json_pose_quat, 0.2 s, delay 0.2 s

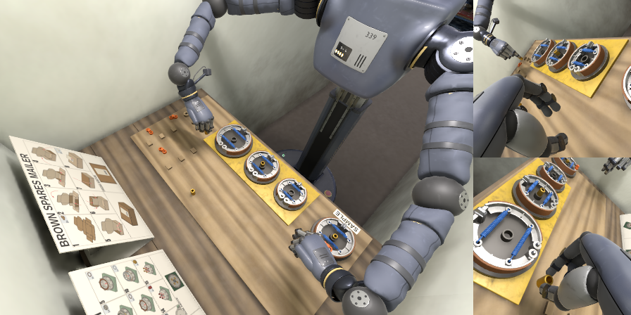R 490 -265 115, 0 0 -100, 0 100 0, 3, tips 15 34 125, 15 61 126, 7 44 65, -10 41 58, -21 40 53. L 565 272 144, 1 -24 -97, 44 87 -21, 31, tips 15 -24 124, 24 -70 125, 7 -70 126, -10 -40 66, -22 -39 60. Base. Camera 806 239 800, -39 -40 -83, -75 66 3
{"right": {"position": [0.490, -0.265, 0.115], "rotation": [0.001, -0.001, -1.000, 0.001], "gripper": 0.003, "thumb": [0.015, 0.034, 0.125], "index": [0.015, 0.061, 0.126], "middle": [0.007, 0.044, 0.065], "ring": [-0.010, 0.041, 0.058], "little": [-0.021, 0.040, 0.053]}, "left": {"position": [0.565, 0.272, 0.144], "rotation": [0.034, 0.223, 0.967, -0.117], "gripper": 0.031, "thumb": [0.015, -0.024, 0.124], "index": [0.024, -0.070, 0.125], "middle": [0.007, -0.070, 0.126], "ring": [-0.010, -0.040, 0.066], "little": [-0.022, -0.039, 0.060]}, "base": [0.000, 0.000, 0.000]}

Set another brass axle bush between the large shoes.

{"right": {"position": [0.430, -0.210, 0.101], "rotation": [0.002, 0.000, -1.000, -0.001], "gripper": 0.000, "thumb": [0.016, 0.043, 0.122], "index": [0.017, 0.052, 0.123], "ring": [-0.011, 0.042, 0.058]}, "left": {"thumb": [0.016, -0.023, 0.124], "index": [0.024, -0.069, 0.125], "ring": [-0.010, -0.040, 0.065], "little": [-0.021, -0.039, 0.060]}}
